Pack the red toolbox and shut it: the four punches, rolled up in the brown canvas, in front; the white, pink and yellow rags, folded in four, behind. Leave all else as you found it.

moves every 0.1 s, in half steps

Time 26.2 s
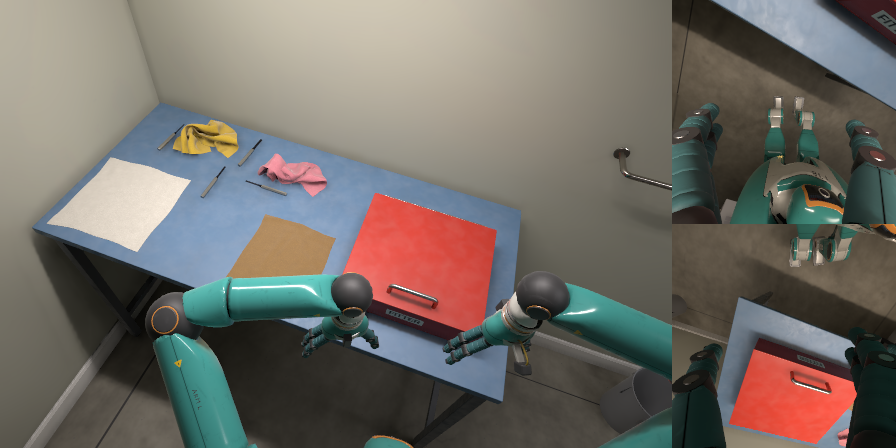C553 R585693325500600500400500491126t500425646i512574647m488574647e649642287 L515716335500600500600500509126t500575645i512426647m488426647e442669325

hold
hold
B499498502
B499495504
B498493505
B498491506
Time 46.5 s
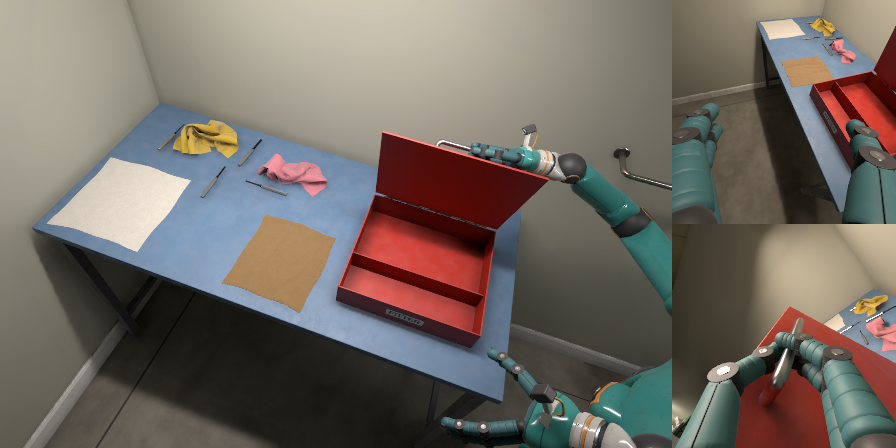C553 R590662434401491509500566575000t500494644i512499643m488502645e711707420 L564668299437557552563500578126t500575645i512426647m488426647e578665205

R524492558490504506500
R524494558490504506500
R524496556490502506500
R524498556490502506500
R524500558490504506500
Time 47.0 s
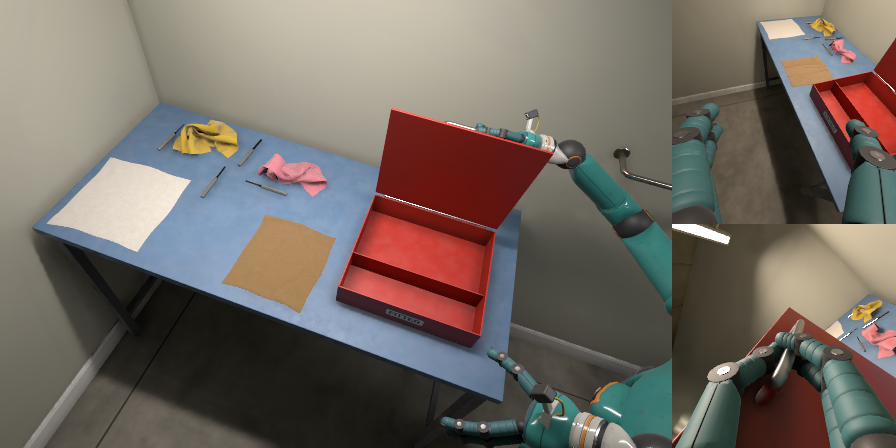C553 R596660450402486512498573569000t500494644i512500643m488502644e712708420 L564668299437557552563500578126t500575645i512426647m488426647e578665205

R523502555490504506500
R523504555490504506500
R522506552491504504500
R518506546493504505500
R515506535494504503500
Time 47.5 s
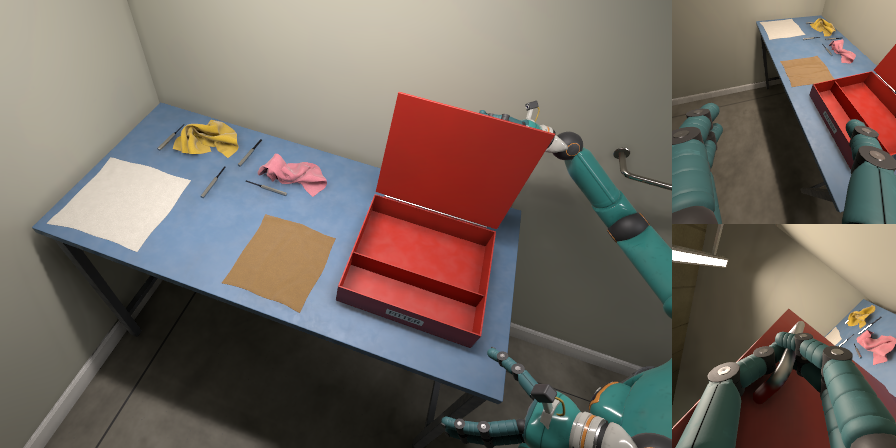C553 R601661463403482517497578563000t500495644i512500644m488501644e711711420 L564668299436557552563500578126t500575645i512426647m488426647e578665205

R513504527496502503500
R508502515
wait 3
Rt500514492i500493496m500491495
Rt500503497i500503500m500501499
Rt500491501i500514503m500512502
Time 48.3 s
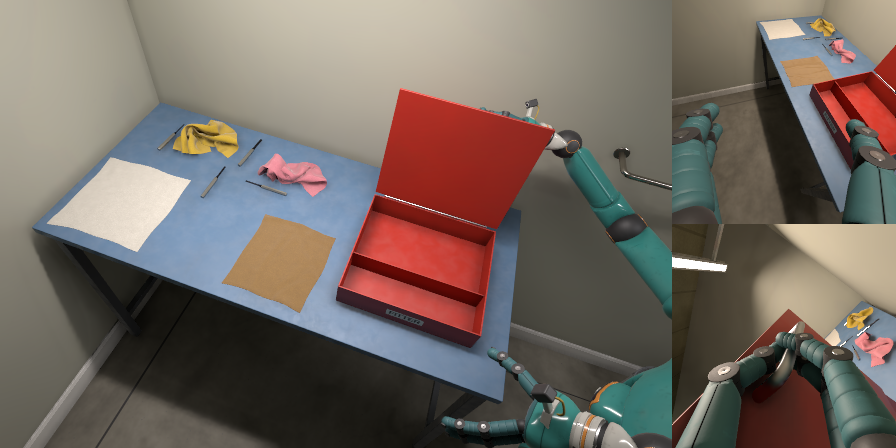C553 R602662466403482517496579562000t500495643i512501643m488502644e710712419 L564668299436557552563500578126t500575645i512426647m488426647e578665205

Rt500486502i500517503m500516502
Rt500486502i500518503m500516502
R502500501500502500500t500487502i500516503m500517503
Rt500491502i500512502m500514503
Rt500495501i500502500m500506501
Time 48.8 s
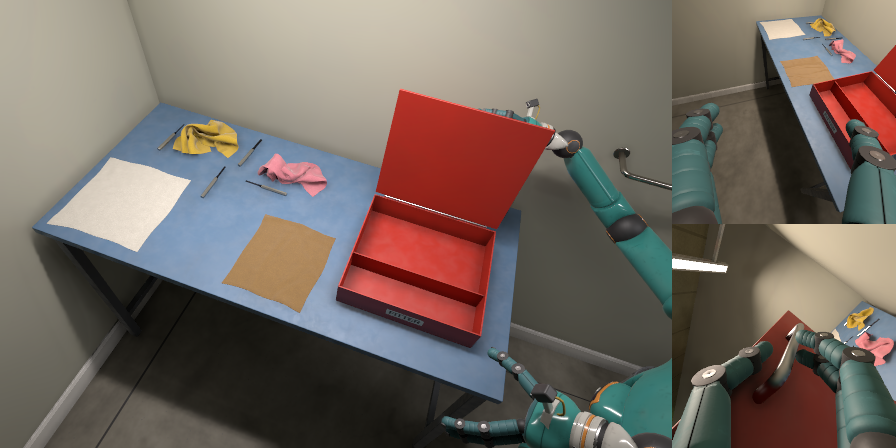C553 R602661466403481518496579561026t500479646i512522647m488521647e710712419 L564668299436557552563500578126t500575645i512426647m488426647e578665205

Ri500497500m500498500
Rt500499500m500495500
Rt500501500i500497500
hold
Rt500503499m500499499
R501502503498500499500
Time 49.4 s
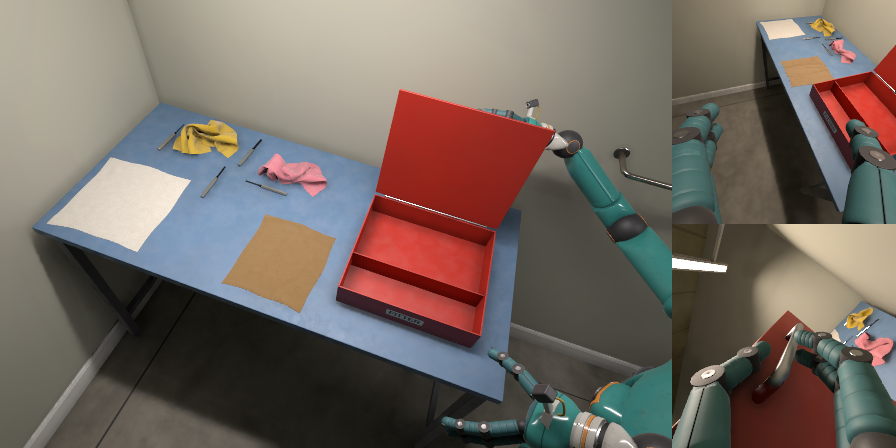C553 R602661466403482518496579562023t500478646i512519647m488518647e710712419 L564668299436557552563500578126t500575645i512426647m488426647e578665205

R500502509497500501500t500503500
R500504513t500502500
R500506518496500503500
R503506520495502502500
R505506521495502502500
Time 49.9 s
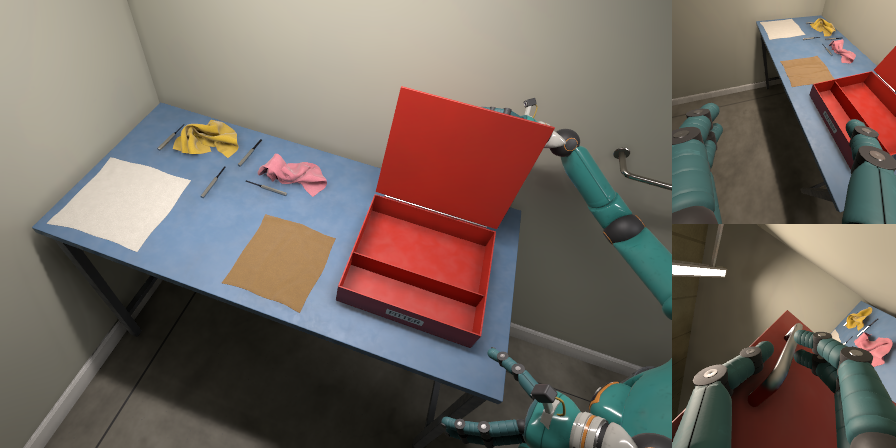C553 R603663470404481519496581559021t500481646i512519647m488518646e709713419 L564668299436557552563500578126t500575645i512426647m488426647e578665205

R507506522
R507506522496502503500
R508506520496502503500
R508508520495502502500
R505506516
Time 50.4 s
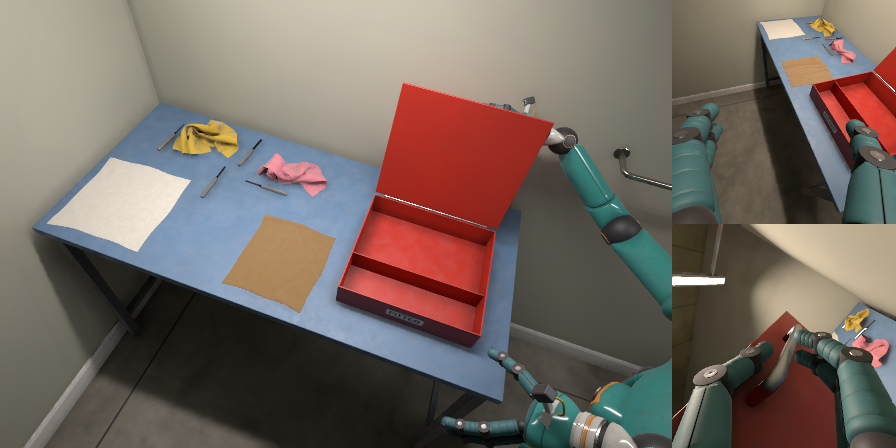C553 R605664475404480521495583556021t500481646i512518647m488518646e707714419 L564668299436557552563500578126t500575645i512426647m488426647e578665205

R504504514
R502502508
Rt500501500
hold
hold
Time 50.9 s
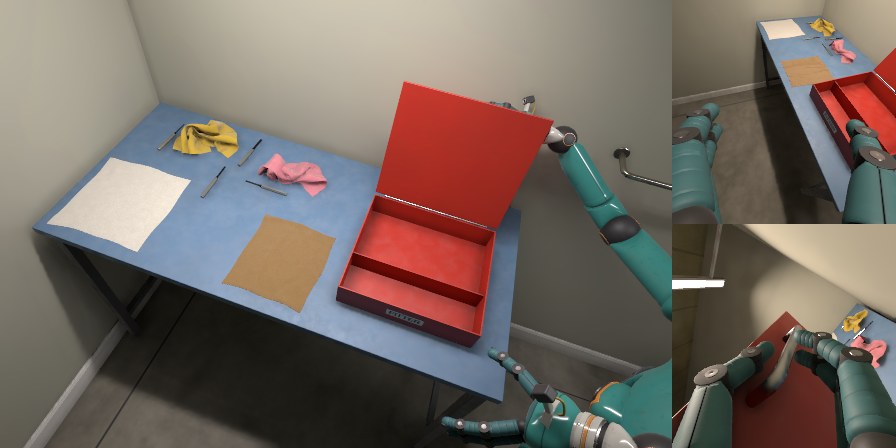C553 R605665477404480521495583555020t500482646i512518647m488518646e706714419 L564668299436557552563500578126t500575645i512426647m488426647e578665205

R501502503501504503500
R503504504503506504500
R503504506505508503500t500499500
R505502507507510504500
R505504507506510506500
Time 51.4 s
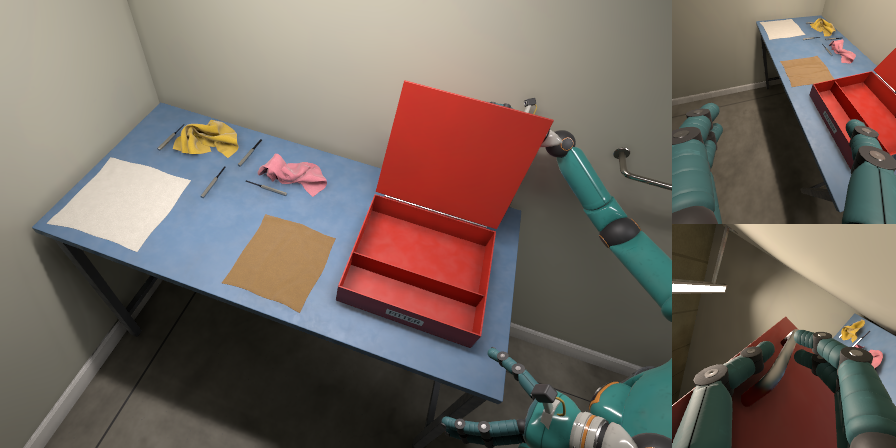C553 R606666479407476526496581559020t500481646i512518647m488518646e707716418 L564668299436557552563500578126t500575645i512426647m488426647e578665205

R507506508506510506500
R507504508508510506500
R506504506508508506500
R504504505505508503500
R503502504504506502500
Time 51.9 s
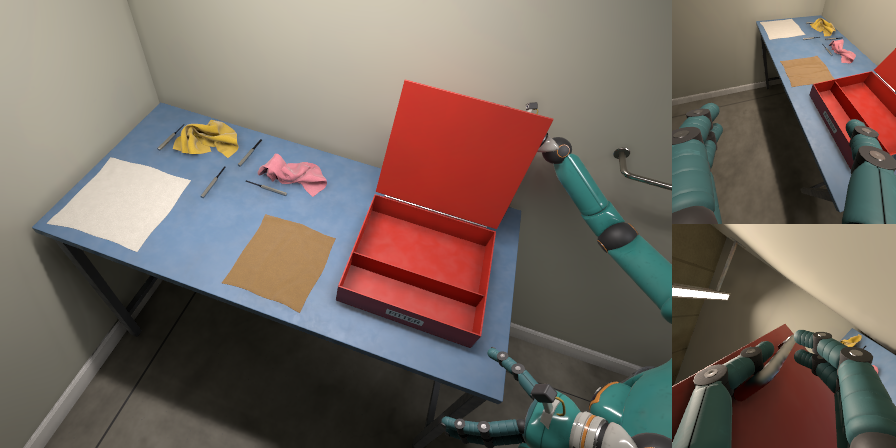C553 R608667481410471532498577564020t500481646i512518647m488518646e708720417 L564668299436557552563500578126t500575645i512426647m488426647e578665205

R501500503
hold
R500500500
hold
R503500499t500496499i500503499m500503500
R517498493
R536498488t500495500i500502500
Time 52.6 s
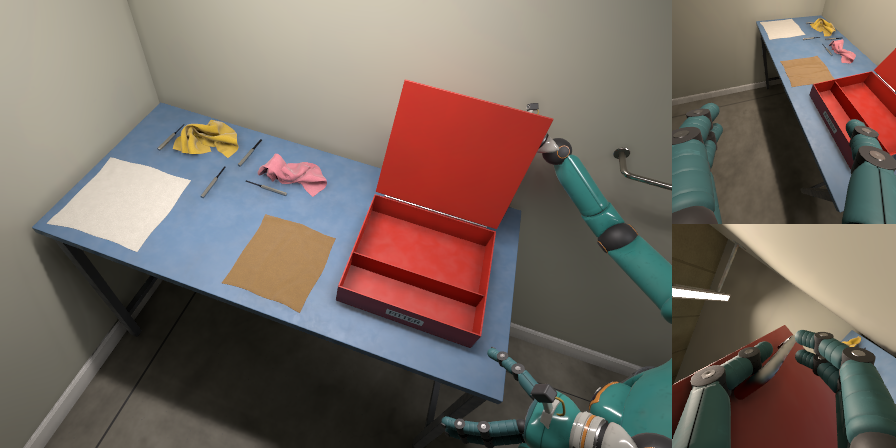C553 R609667481410470532497577564024t500479645i512520646m488520646e709721417 L564668299436557552563500578126t500575645i512426647m488426647e578665205

R554496479e568500500
R565498476e581500498
R569498473e581500493
R569500473e579504488
R569498473e574502485
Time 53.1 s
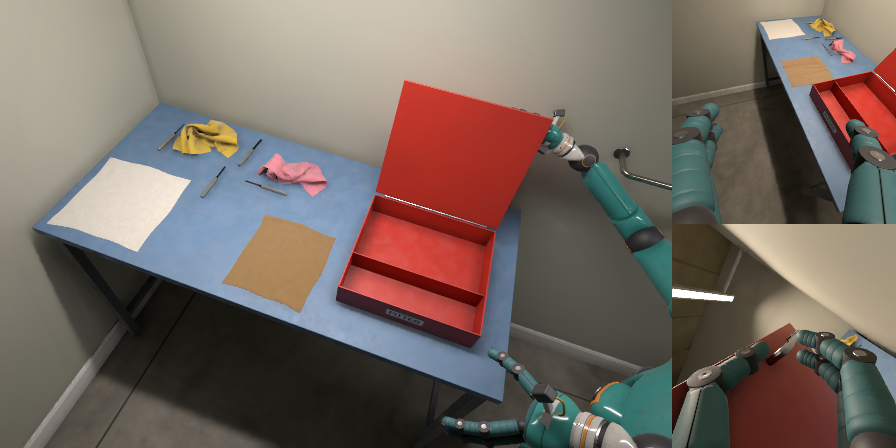C553 R626666475410470533498577564028t500476645i512521647m488521646e730721416 L564668299437557552563500578126t500575645i512426647m488426647e579665204

R569502473t500500501e571506481
R567498472e564508478
R500498500t500501500
R501502498
hold
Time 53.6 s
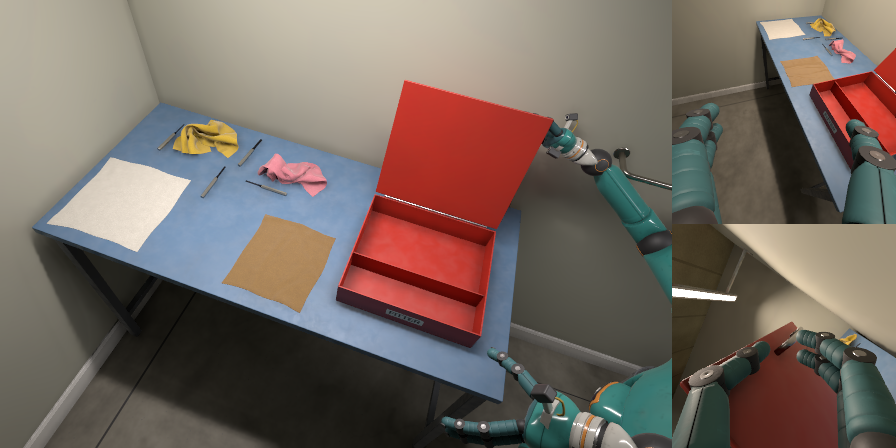C553 R632667472410470533497577564027t500477646i512521647m488521646e737722414 L564668299436557552563500578126t500575645i512426647m488426647e578665205

Rt500501500
hold
hold
R501502503498504499500
R498500504500508500500
R487490495503510499500e542406506
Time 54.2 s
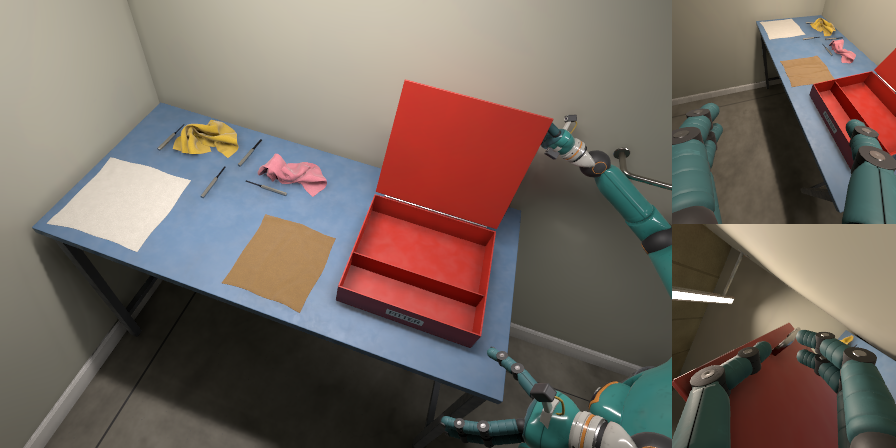C553 R632668473411470536500577563026t500478646i512521647m488521646e739719414 L564668299436558552563500578126t500575645i512426647m488426647e578665205

R488492496500510500500e559344500
R503496499499500502500
hold
Rt500499500
hold
hold
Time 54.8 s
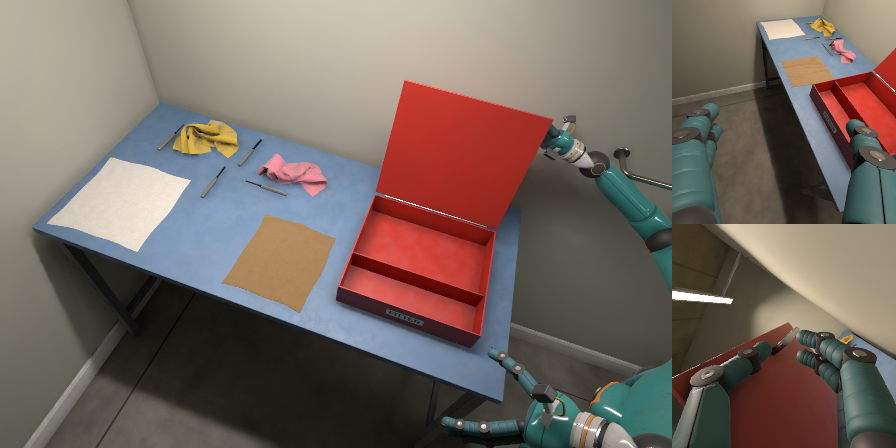C553 R631668472411471536500578563026t500478646i512521647m488521646e739718415 L564668299436557552563500578126t500575645i512426647m488426647e578665205

R498506499499500497500
R495514497499498493500
R491518495498498490500
R488524496496498486500
R488526496496496486500
